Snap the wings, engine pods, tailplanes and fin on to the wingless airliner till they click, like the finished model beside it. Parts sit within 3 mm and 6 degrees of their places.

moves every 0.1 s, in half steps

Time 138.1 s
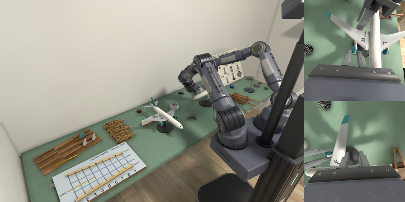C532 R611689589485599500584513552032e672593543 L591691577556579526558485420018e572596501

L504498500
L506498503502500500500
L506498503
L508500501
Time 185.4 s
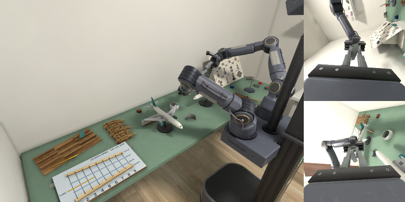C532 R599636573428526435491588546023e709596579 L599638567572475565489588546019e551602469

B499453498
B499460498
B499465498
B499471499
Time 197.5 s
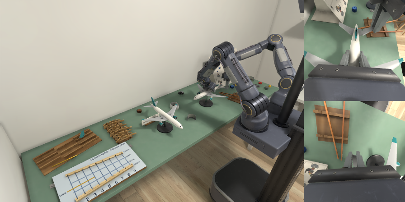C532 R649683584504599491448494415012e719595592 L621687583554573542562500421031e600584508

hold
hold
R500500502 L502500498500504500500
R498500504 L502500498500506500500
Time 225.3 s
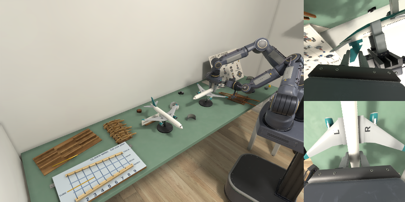C532 R620688582500600500439500580031e692599584 L634671594437511577428457446026e724611531

L500492496
hold
L500498498500502500500
L498502500
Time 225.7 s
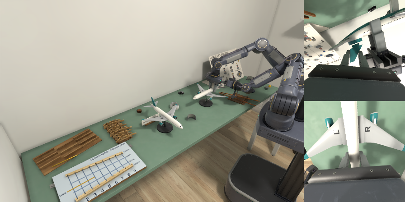C532 R620688582500600500439500580031e692599584 L633671594437511577427457447026e724610531

hold
L500500498
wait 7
L500500496
L500502496498498500500
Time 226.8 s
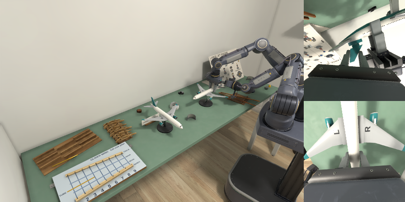C532 R620688582500600500440500580031e692599584 L633671594437511577427457447026e723610532

L500504498
L502502500500500500500
L502502498
hold
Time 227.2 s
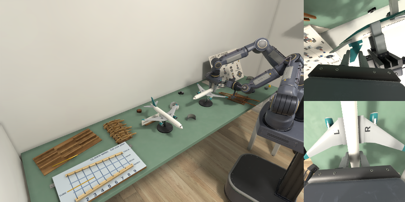C532 R620688582500600500440500580031e692599584 L633672594437511577427457446026e724611532

hold
L500502498
L500506496
L500508496
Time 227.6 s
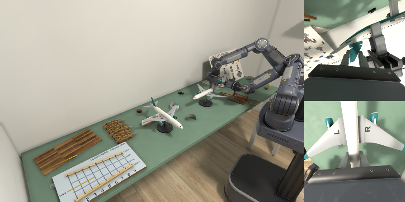C532 R620688582500600500440500580031e692599584 L633673594437511577427457446026e724611532

L500510496
L500512496
L500514496e487498507
L498510496
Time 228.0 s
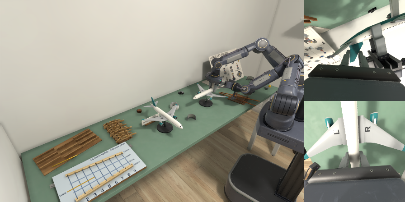C532 R620688582500600500440500580031e692599584 L634674594437509577428457446026e723612533

L498506496
L498502496
L500498496
L500496496
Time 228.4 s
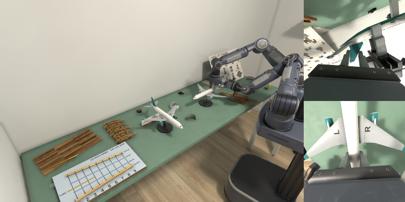C532 R620688582500600500440500580031e692599584 L633674594437511577427457446026e722611533

L500494498
hold
hold
L502494498
hold
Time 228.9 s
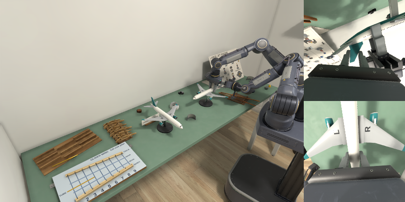C532 R620688582501600501440500580031e692599584 L633673594437512577427457447026e722610532

hold
R502500498
L502496498
hold
L502498498
hold
R500500498500500502524 L500498498500500500511
L500498498
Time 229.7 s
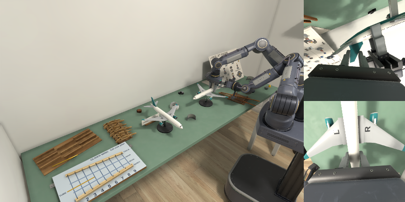C532 R620688582500600500440500580031e692598584 L633673594437512576427457447026e722610532

hold
hold
hold
R500498498
hold
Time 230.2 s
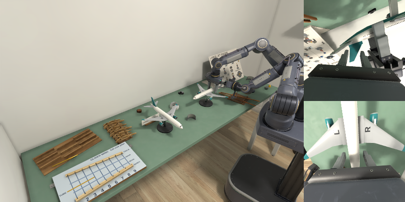C532 R620688582500600500440500580055e692598584 L633673594437512577427457446037e722610532

Le483488504
Le467474505
Le461470504
R500492498 L505498492
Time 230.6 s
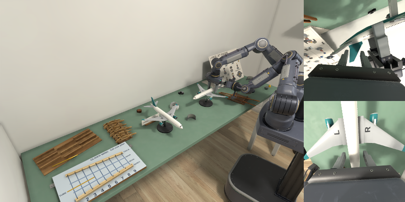C532 R620688582500600500440500580055e692598584 L633673594437512576427457446037e717606533

R502480498 L512496485
R502462496 L520490476
R503446494 L527480469
R505426490 L530460463
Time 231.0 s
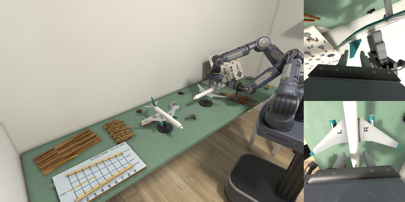C532 R620680582500600500440500580055e694595583 L637671590437512577427457447037e720602529

R509414487 L528442463
R512414483 L521428468
R510424483 L516424478
R507444487 L510440485
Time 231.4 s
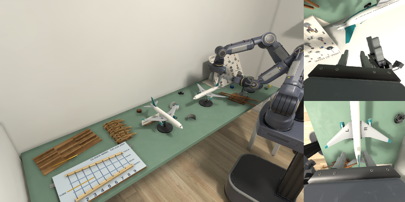C532 R622663579500600500440499580055e699588580 L642657583437512577427457447037e723590516

R507462491 L507458491
R505480494 L505478494
L502490498502500500500
hold
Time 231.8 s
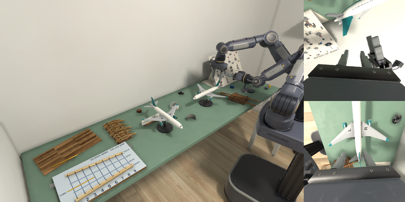C532 R623658578500600500440500580055e700587579 L643652582437512577427457446037e723585510

hold
hold
hold
hold
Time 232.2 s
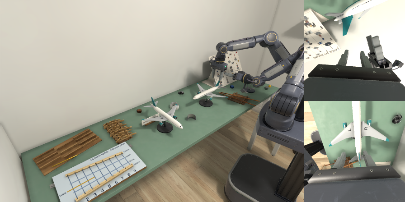C532 R623658578500600500440500580055e700587579 L643652582437511577427457446037e723586510

hold
hold
hold
hold
